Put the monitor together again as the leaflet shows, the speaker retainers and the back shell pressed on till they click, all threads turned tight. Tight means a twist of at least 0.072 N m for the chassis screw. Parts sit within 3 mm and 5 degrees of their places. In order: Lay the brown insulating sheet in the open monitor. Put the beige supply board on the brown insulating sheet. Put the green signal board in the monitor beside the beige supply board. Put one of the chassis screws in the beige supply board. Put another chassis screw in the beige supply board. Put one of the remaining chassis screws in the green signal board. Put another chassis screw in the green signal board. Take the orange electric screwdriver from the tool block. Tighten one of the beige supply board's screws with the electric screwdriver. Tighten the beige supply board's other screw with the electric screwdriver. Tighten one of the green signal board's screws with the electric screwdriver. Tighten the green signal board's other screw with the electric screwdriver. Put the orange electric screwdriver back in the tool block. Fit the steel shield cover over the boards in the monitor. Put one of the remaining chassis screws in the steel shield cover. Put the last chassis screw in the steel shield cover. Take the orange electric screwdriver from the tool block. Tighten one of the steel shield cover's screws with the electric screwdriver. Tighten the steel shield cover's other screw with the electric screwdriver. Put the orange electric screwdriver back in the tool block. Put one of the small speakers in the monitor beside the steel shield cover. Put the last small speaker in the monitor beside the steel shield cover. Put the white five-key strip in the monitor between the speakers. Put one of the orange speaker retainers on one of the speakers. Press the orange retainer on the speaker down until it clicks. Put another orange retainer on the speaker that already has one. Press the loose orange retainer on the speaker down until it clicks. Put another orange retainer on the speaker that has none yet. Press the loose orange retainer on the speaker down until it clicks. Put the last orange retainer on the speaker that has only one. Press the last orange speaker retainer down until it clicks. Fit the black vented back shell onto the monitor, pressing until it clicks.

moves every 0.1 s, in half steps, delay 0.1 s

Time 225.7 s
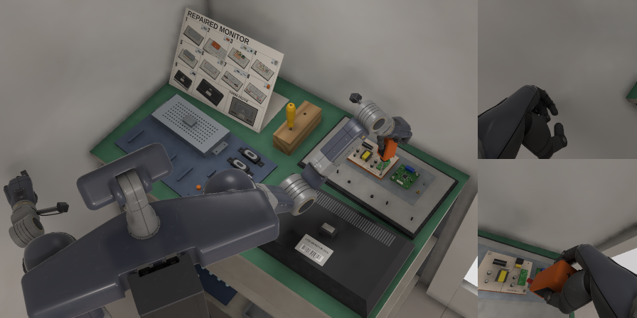C554 R600862519500600499586500550036t516520624i524570626m507570625r490543556l478542551e528858471 L334861483478582553531557424006t517468607i518438608m506457574r490460566l479461559e389884390

R498482496
R499490498500500500500
hold
hold
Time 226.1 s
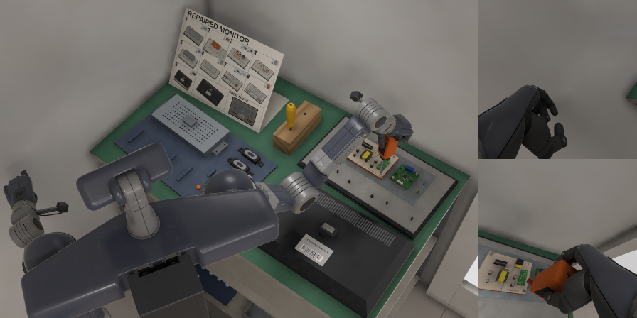C554 R600860519500600499586501551036t516520624i524570626m507570625r490543556l478542551e529856471 L334861483478582553531557424006t517468607i518438608m506457574r490460566l479461559e389884390

R498496496
hold
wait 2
R498482496500502500500
R503470496500506500500
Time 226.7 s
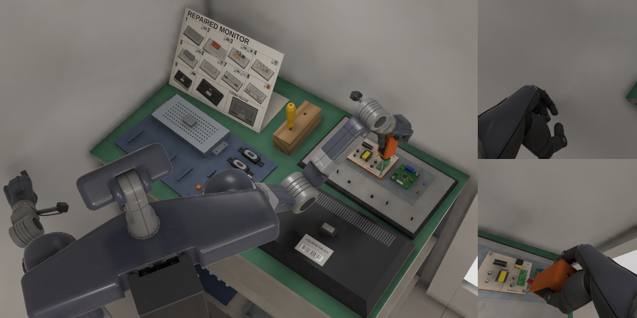C554 R600860519500600499586501551036t516520624i524570626m507570625r490543556l478542551e529856471 L334861483478582553531557424006t517468607i518438608m506457574r490460566l479461559e389884390

R508458494502514499500
R514456491502524499500
R523464487500530500500
R532478483500532500500
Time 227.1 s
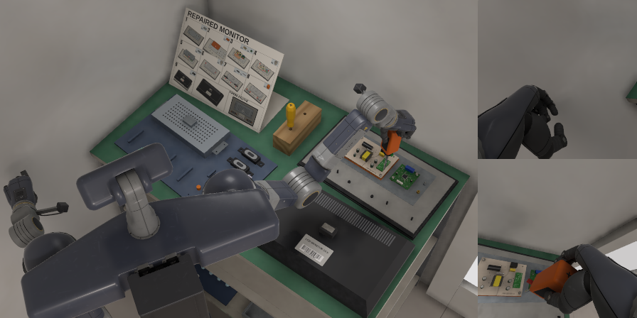C554 R602853518500600500591500541036t516520624i524570626m507570625r490543556l478542551e531852474 L334861483478582553531557424006t517468607i518438608m506457574r490460566l479461559e389884390

R532502483500532500500
R526522485500528500500
R515530490500518500500
R505528493500510500500
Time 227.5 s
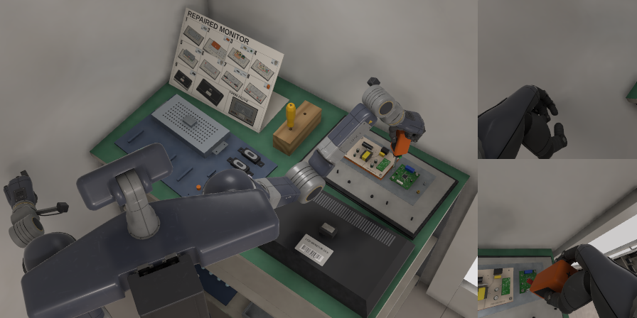C554 R609853515499600499598501520036t516520624i524570626m507570625r490543556l478542551e533849475 L334861483478582553531557424006t517468607i518438608m506457574r490460566l479461559e389884390

R500514496
R498502496
hold
Rt502540485r500500499
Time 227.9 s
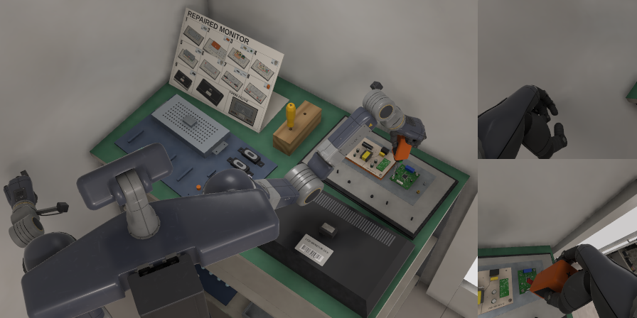C554 R610858515499600499599501515036t516520624i524570626m507570625r490543556l478542551e532850474 L334861483478582553531557424006t517468607i518438608m506457574r490460566l479461559e389884390

hold
hold
R500500500502500499500
R498506501504500498500
